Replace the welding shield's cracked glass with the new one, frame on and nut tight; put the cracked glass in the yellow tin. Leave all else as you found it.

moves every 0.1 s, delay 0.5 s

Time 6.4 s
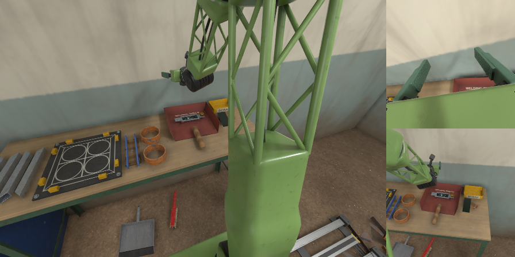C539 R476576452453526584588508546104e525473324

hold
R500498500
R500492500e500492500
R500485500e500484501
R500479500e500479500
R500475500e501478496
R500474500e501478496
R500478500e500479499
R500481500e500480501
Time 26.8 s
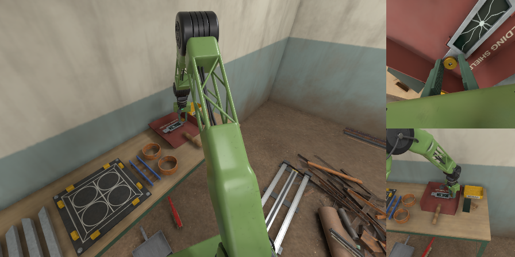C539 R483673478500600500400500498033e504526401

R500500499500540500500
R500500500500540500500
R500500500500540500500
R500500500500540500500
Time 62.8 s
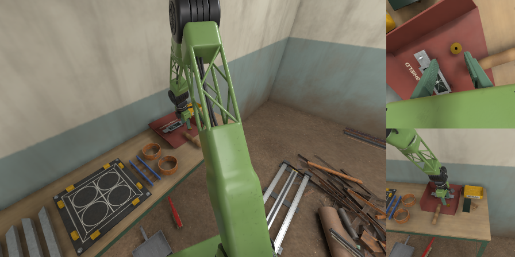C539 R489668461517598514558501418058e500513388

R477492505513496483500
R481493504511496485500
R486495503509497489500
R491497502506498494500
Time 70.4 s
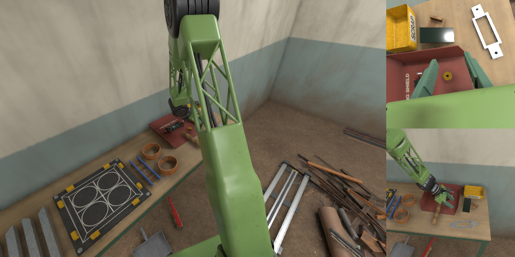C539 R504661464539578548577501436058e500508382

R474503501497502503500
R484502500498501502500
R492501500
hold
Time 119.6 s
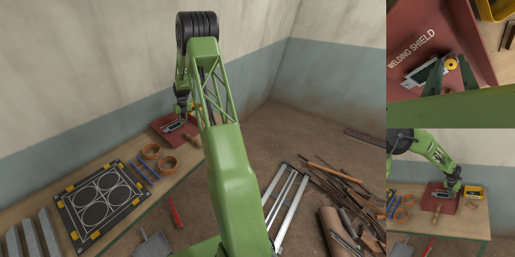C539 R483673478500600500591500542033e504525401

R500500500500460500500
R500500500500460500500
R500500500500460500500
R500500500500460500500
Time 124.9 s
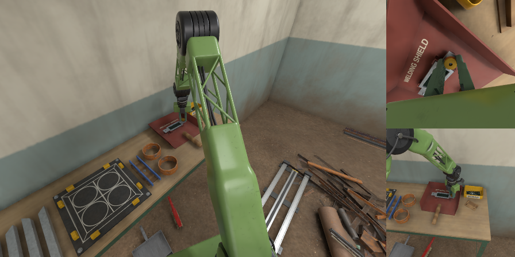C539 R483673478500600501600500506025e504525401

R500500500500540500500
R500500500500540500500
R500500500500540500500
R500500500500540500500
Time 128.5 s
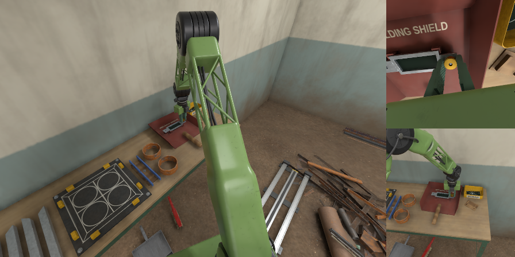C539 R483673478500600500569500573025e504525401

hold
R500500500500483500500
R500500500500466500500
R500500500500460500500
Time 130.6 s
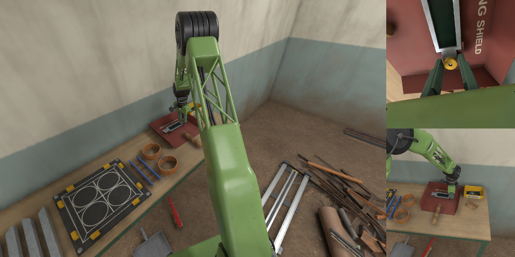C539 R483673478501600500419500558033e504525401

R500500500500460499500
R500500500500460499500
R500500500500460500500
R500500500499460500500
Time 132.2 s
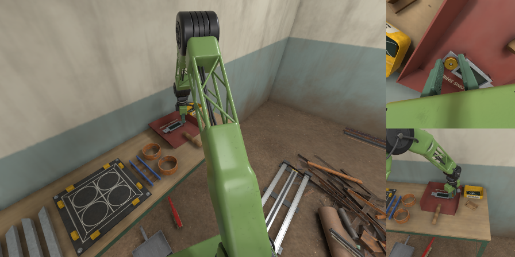C539 R483673478500600501524501403033e504525401

R500500500500460500500
R500500500500460500500
R500500500500463500500
R500500500500477500500
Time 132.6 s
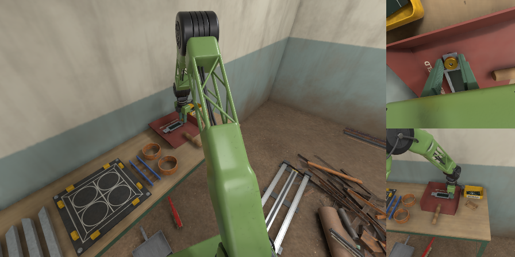C539 R483673478500600501574500433033e504525401

R500500500500492500500
hold
R500500500500500500489
hold
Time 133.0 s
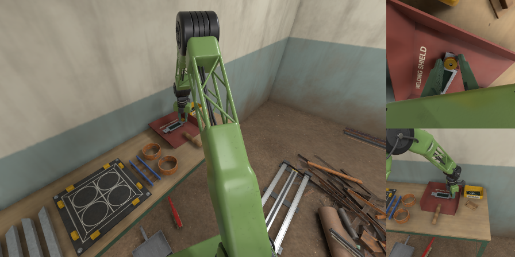C539 R483673478500600501599500488033e504525401

hold
hold
hold
R500500500500500500496
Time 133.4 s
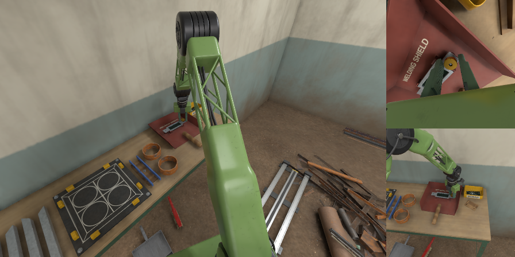C539 R483673478500600500600500509033e504525401

hold
hold
R500500500500517500500
R499500500500534500500
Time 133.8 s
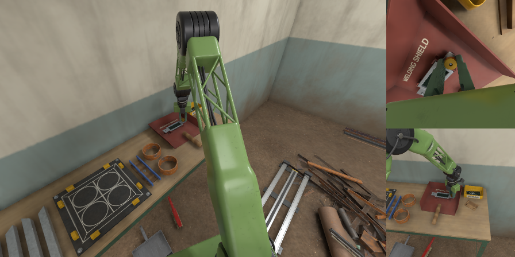C539 R483673478500600500600500509025e504525401

R499500500500540500500
R500500500500540500500
R500500500500540500500
R500500500500540500500
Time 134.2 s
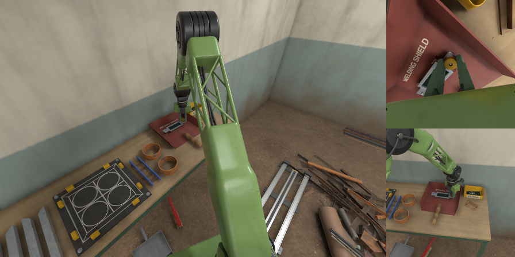C539 R483673478500600500600500506025e504525401

R500500500500540500500
R500500500500540500500
R500500500500540500500
R500500500500540500500
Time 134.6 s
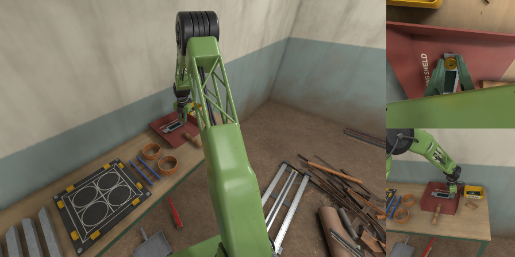C539 R483673478500600501586500448025e504525401

R500500500500540500500
R500500500500540500500
R500500500500540500500
R500500500501540500500
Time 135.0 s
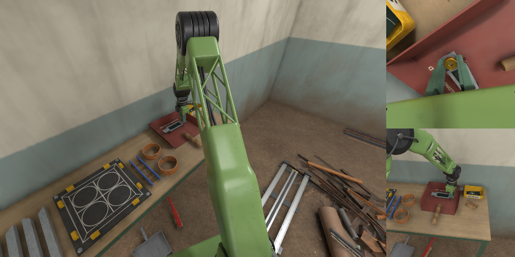C539 R483673478500600500541500409025e504525401

R500500500501540500500
R500500500500540500500
R500500501500540500500
R500500501500540500500
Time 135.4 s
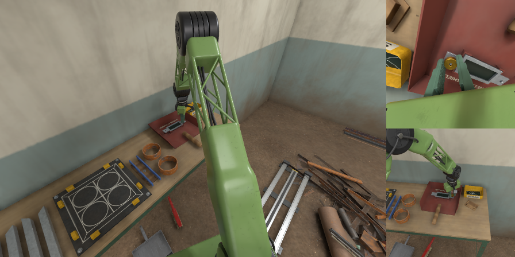C539 R483673478501600500481500402025e504525401

R500500500501540501500
R500500500501540500500
R500500500500540500500
R500500500500540500500
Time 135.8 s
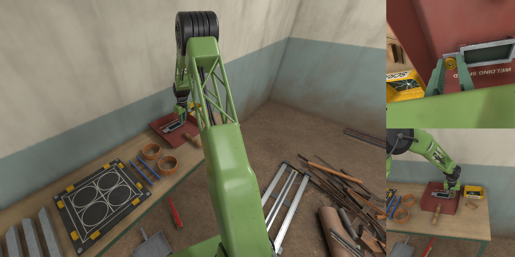C539 R483673478501600500429501430025e504525401

R500500500500540500500
R500500500500541500500
R500500500500541501500
R500500500500540501500
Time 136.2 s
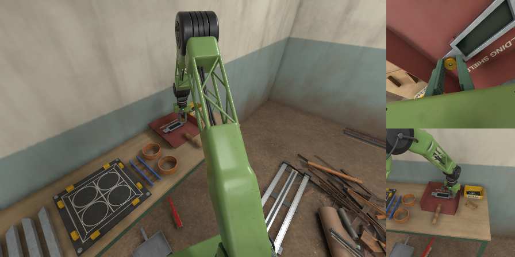C539 R483673478501600501401501483025e504525401

R500500500500540500500
R500500500500540500500
R500500500501540500500
R500500500501540500500
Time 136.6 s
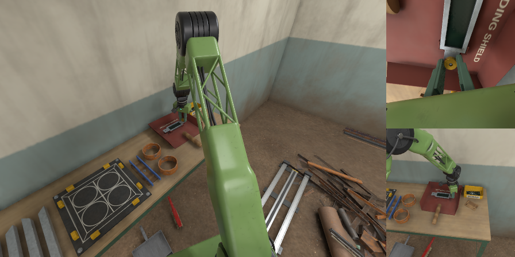C539 R483673478501600500410501543025e504526401

R500500500500540500500
R500500500500540500500
R500500500500540500500
R500500500500540500500
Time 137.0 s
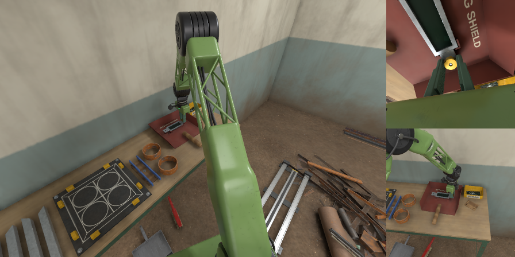C539 R483673478500600500450500587025e504526401

R500500500500540500500
R500500500500540500500
R500500500500540500500
R500500499501540500500
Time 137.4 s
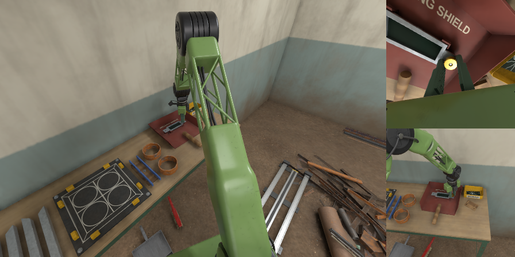C539 R483673478501600500509500600025e504526401

R500500499501537500510
R500500500500523500508
R500500501500508500500
R500500500
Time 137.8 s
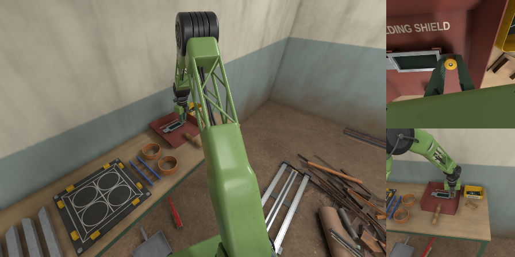C539 R483673478500600500564500577025e504526402

R500500499500500500500
hold
hold
hold
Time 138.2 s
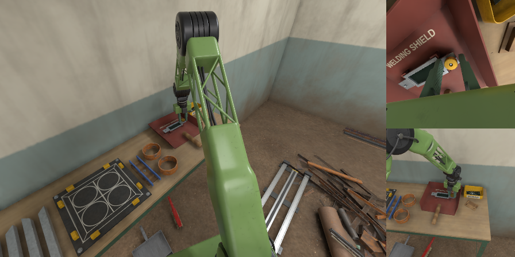C539 R483673478500600500590500543035e504526401

hold
R500500500500483500500
R500500500500465500500
R500500500500459500500
R500499500500459500500
R500499500500459500500
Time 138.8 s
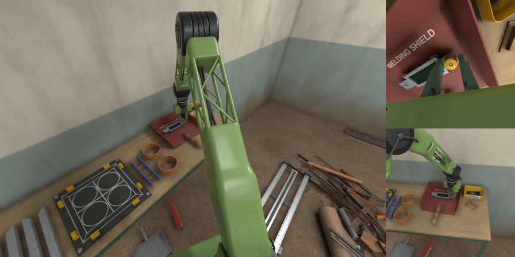C539 R483674478500600500590500543033e504526401

R500500500500459500500
R500500500500459500500
R500500500500459500500
R500499500500459500500
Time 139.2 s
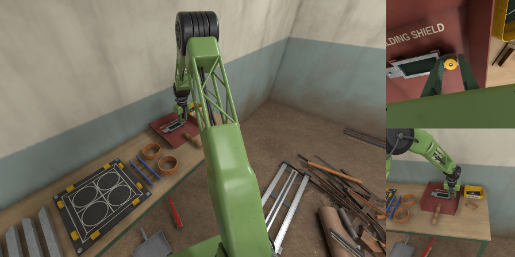C539 R483674478500600500566500575033e504526401

R500500501500459499500
R500500500500459499500
R500500500499459500500
R500499500499459500500
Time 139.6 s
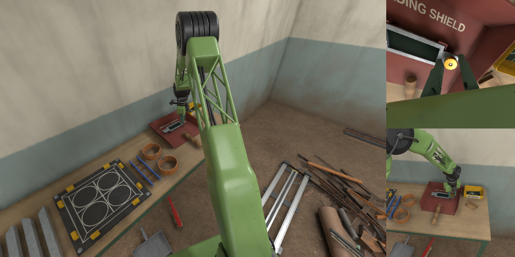C539 R483673477500600500509500600033e504525401

R500500500500459500500
R500500500500459500500
R501499500500459500500
R500500500500458500500
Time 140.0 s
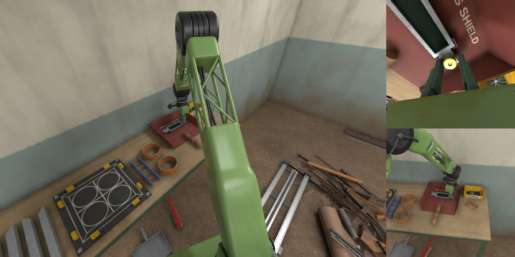C539 R483673478501600501450500586033e504525401

R500500500500458500500
R500500500500459500500
R500499500500459500500
R500499500500459500500
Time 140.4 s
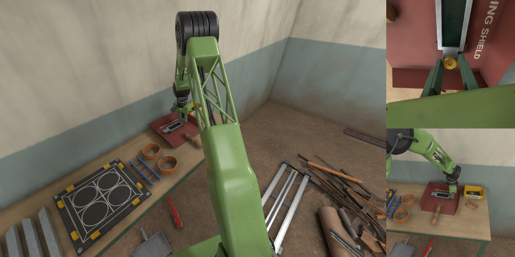C539 R483673478500600500409500541033e504525401

R500500500500459499500
R500500500500460499500
R499500500500460500500
R500500500500462500500
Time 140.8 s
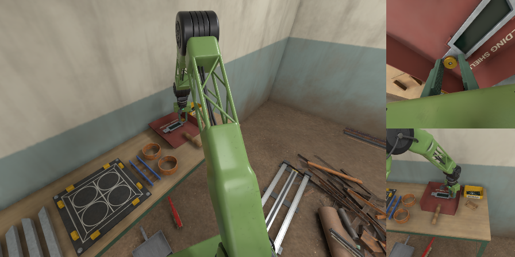C539 R483673478500600501402500479033e504525401

R500500500500475500500
hold
hold
R500499500500500500483
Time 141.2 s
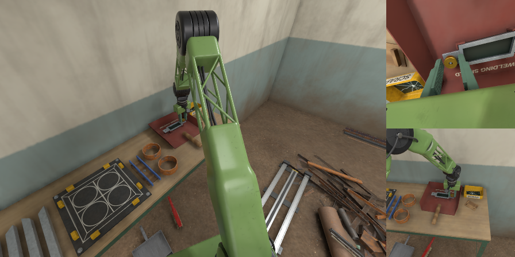C539 R483673478501600501432501426033e504525401

hold
R500500500
hold
hold
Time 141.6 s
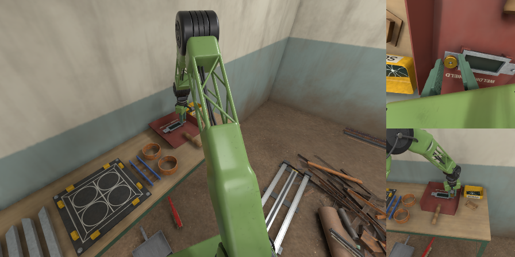C539 R483673478500600501464501407033e504525401

hold
hold
hold
R500502500
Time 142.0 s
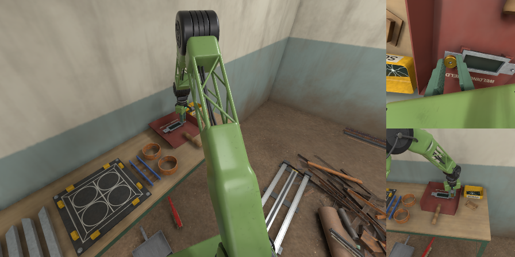C539 R483673478500600501464501407025e504525401

R500506500
R500508500500505500500
R500508500500516500500
R500508500500524500500
R500507500500526500500
R500507500500527500500
R500506500500527500500
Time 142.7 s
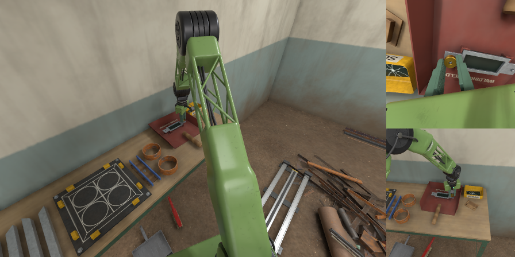C539 R483673478500600501463501407024e504525401

R500506500500527500500
R500506500500527500500
R500506500500527500500
R500505500500527500500
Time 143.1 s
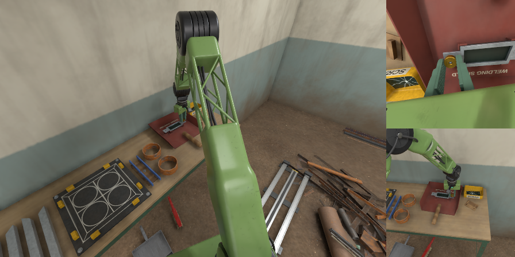C539 R483673478500600501434501425024e504525401

R500505500500527500500
R500505500500527500500
R500505499500527500500
R500505499500527500500
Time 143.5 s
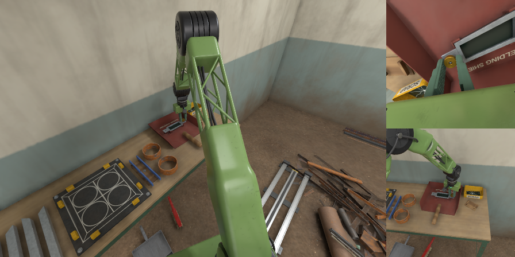C539 R483673478501600501412501452024e504525401

R500505499500527500500
R499505500500527500500
R499505500500527500500
R499505500500526500500
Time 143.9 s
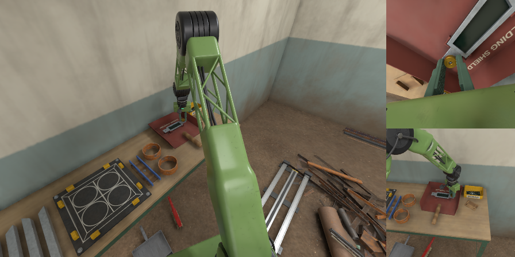C539 R483673478501600500401501490024e504525401

R499505500501526500500
R499504500501527500500
R499504500500527501500
R499505500500527501500
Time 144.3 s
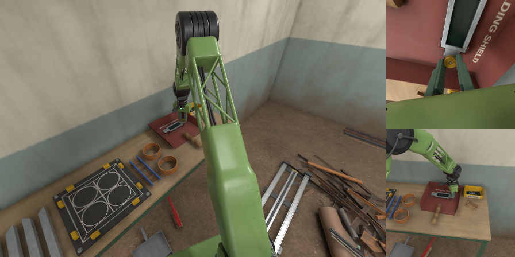C539 R483673478501600500406501535024e504525401

R499504500500527500500
R499504500500527500500
R499504500500528500500
R500504500500528500500
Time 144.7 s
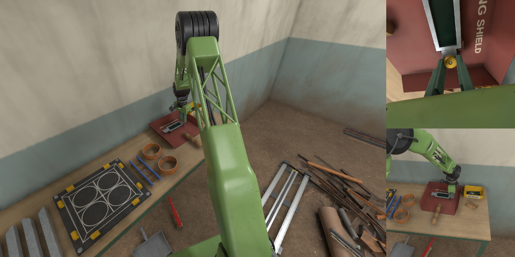C539 R483673478501600500423501564024e504525401

R500504500500528500500
R500504500500528500500
R500504500500524500500
R500504500500513500500
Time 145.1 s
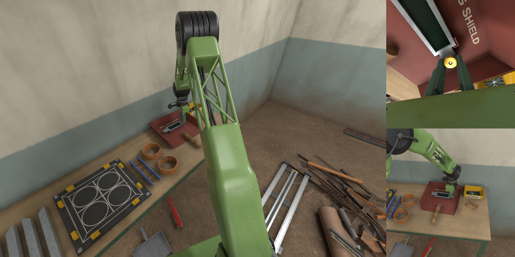C539 R483673478501600500458500591025e504525401

hold
hold
R500502500
R500500500500501500510
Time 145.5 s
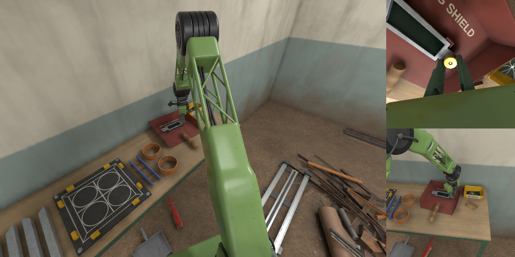C539 R483673478501600500491500600025e504525401

R500498500500501500509
hold
hold
R500498500
R500488500
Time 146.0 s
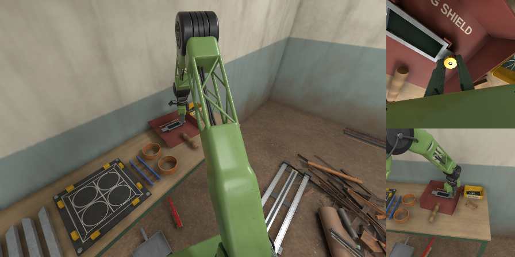C539 R483673478501600500502500600025e504525401

R500477500500502501540
R500468498500509504540
R499466495500517506540
R499470493501523509540
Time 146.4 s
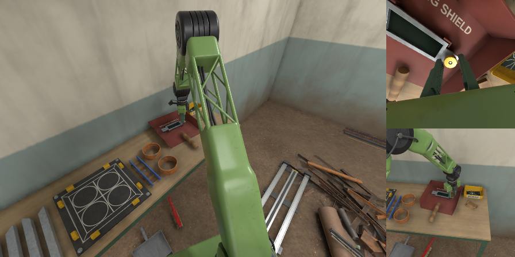C539 R483672478501600500503500600034e504525401

R498478493501526510540
R499484494500528511533
R499486494500528511500
R500487494500528511500
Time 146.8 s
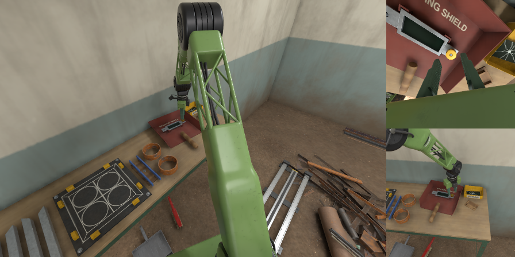C539 R483664477498600500509500600043e506520397

R499487494500527511500
R500487495500527510500
R501488495500526510500
R500490496500522509500
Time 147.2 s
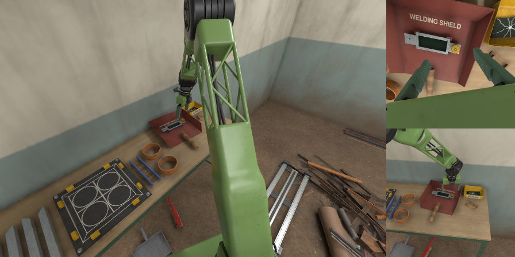C539 R483652474483598505550504586104e512512389

R500492497500517507500
R500494498500512504500
R500496498501508502500
hold
